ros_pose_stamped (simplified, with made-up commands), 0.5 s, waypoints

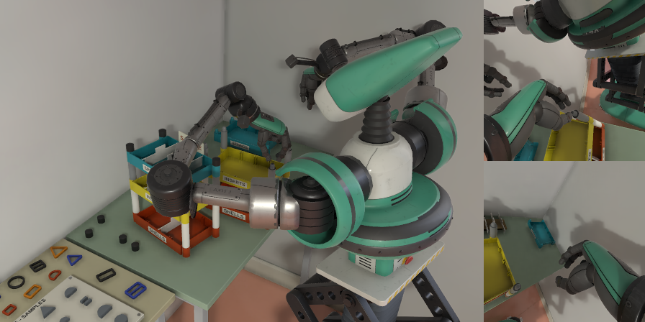R 377 -168 349, 7 -4 -100, 79 -60 8, 24, tips 15 27 124, 24 67 125, 6 66 125, -10 40 66, -21 39 59. L 342 6 251, -3 -9 -100, 61 79 -9, 12, tips 15 -33 124, 24 -60 125, 6 -61 125, -10 -43 56, -22 -42 51. Base. Camera -424 910 978, 59 -60 -53, -70 -72 3
right_pose: {position: {x: 0.3770, y: -0.1681, z: 0.3491}, orientation: {x: 0.895, y: 0.443, z: 0.022, w: 0.035}}
right_gripper: {position: 0.0242}
right_thumb: {thumb_x: 0.0148, thumb_y: 0.0273, thumb_z: 0.1243}
right_index: {index_x: 0.0240, index_y: 0.0666, index_z: 0.1253}
right_middle: {middle_x: 0.0059, middle_y: 0.0664, middle_z: 0.1248}
right_ring: {ring_x: -0.0097, ring_y: 0.0398, ring_z: 0.0663}
right_little: {little_x: -0.0213, little_y: 0.0392, little_z: 0.0593}
left_pose: {position: {x: 0.3423, y: 0.0065, z: 0.2508}, orientation: {x: 0.321, y: 0.946, z: -0.048, w: 0.000}}
left_gripper: {position: 0.0118}
left_thumb: {thumb_x: 0.0151, thumb_y: -0.0334, thumb_z: 0.1244}
left_index: {index_x: 0.0237, index_y: -0.0599, index_z: 0.1255}
left_middle: {middle_x: 0.0064, middle_y: -0.0606, middle_z: 0.1250}
left_ring: {ring_x: -0.0102, ring_y: -0.0427, ring_z: 0.0564}
left_little: {little_x: -0.0222, little_y: -0.0420, little_z: 0.0514}
base: {forward: 0.0000, left: 0.0000, turn_left: 0.000}

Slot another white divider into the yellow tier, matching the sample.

right_pose: {position: {x: 0.3773, y: -0.1686, z: 0.3487}, orientation: {x: 0.895, y: 0.443, z: 0.022, w: 0.034}}
right_gripper: {position: 0.0238}
right_thumb: {thumb_x: 0.0150, thumb_y: 0.0276, thumb_z: 0.1242}
right_index: {index_x: 0.0240, index_y: 0.0667, index_z: 0.1253}
right_middle: {middle_x: 0.0059, middle_y: 0.0669, middle_z: 0.1248}
right_ring: {ring_x: -0.0097, ring_y: 0.0399, ring_z: 0.0664}
right_little: {little_x: -0.0208, little_y: 0.0395, little_z: 0.0586}
left_pose: {position: {x: 0.3429, y: -0.0573, z: 0.2884}, orientation: {x: 0.321, y: 0.946, z: -0.048, w: 0.000}}
left_gripper: {position: 0.0235}
left_thumb: {thumb_x: 0.0151, thumb_y: -0.0277, thumb_z: 0.1243}
left_index: {index_x: 0.0237, index_y: -0.0662, index_z: 0.1254}
left_middle: {middle_x: 0.0064, middle_y: -0.0661, middle_z: 0.1250}
left_ring: {ring_x: -0.0101, ring_y: -0.0398, ring_z: 0.0642}
left_little: {little_x: -0.0221, little_y: -0.0407, little_z: 0.0575}
